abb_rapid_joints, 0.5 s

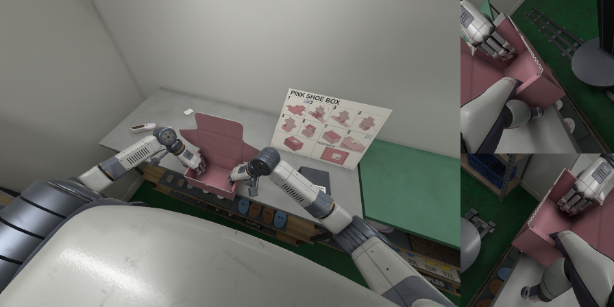R joints 36 13 -67 100 48 -79 -21, 377 64 901, -1 -23 -97, -1 97 -23, 76, tips 15 4 125, 21 95 125, 4 95 125, -13 94 121, -28 93 108. L joints -1 52 -15 103 79 -77 -77, 378 315 877, 2 11 -99, 2 99 11, 5, tips 16 -51 123, 20 -71 125, 5 -70 125, -12 -70 122, -27 -90 109. Torso joints 832. Base. Head 21 56. Camera 114 24 1532, 53 20 -82, 35 -94 0
T_ROB_R: MoveAbsJ [36.4,13.2,-66.8,99.6,48.0,-79.3,-20.6], vmax, fine, tool0;
T_ROB_R: g_MoveTo 76.2;
T_ROB_R: Set_thumb [15.2,4.2,124.6];
T_ROB_R: Set_index [21.3,95.3,124.7];
T_ROB_R: Set_middle [3.9,95.4,125.4];
T_ROB_R: Set_ring [-12.9,94.1,121.1];
T_ROB_R: Set_little [-27.9,93.4,107.7];
T_ROB_L: MoveAbsJ [-0.8,51.6,-14.7,102.9,78.8,-76.5,-76.9], vmax, fine, tool0;
T_ROB_L: g_MoveTo 4.7;
T_ROB_L: Set_thumb [16.2,-51.1,123.5];
T_ROB_L: Set_index [20.4,-71.3,124.7];
T_ROB_L: Set_middle [4.7,-70.4,124.6];
T_ROB_L: Set_ring [-12.3,-70.2,121.6];
T_ROB_L: Set_little [-27.5,-89.9,109.0];
Set_torso [831.7];
Set_base [0.0,0.0,0.0];
Set_head [20.6,55.6];

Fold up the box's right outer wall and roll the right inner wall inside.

T_ROB_R: MoveAbsJ [36.1,14.2,-66.3,99.6,48.3,-79.3,-20.7], vmax, fine, tool0;
T_ROB_R: g_MoveTo 55.8;
T_ROB_R: Set_thumb [15.2,4.3,124.6];
T_ROB_R: Set_index [21.3,79.7,125.4];
T_ROB_R: Set_middle [3.9,80.6,124.2];
T_ROB_R: Set_ring [-12.1,84.3,121.7];
T_ROB_R: Set_little [-27.1,90.8,108.9];
T_ROB_L: MoveAbsJ [-0.7,50.9,-14.9,100.0,79.5,-76.5,-78.6], vmax, fine, tool0;
T_ROB_L: g_MoveTo 0.0;
T_ROB_L: Set_thumb [17.8,-71.3,113.9];
T_ROB_L: Set_index [20.3,-68.3,123.9];
T_ROB_L: Set_middle [4.7,-64.3,123.4];
T_ROB_L: Set_ring [-12.2,-68.5,121.3];
T_ROB_L: Set_little [-27.0,-90.1,109.0];
Set_torso [830.9];
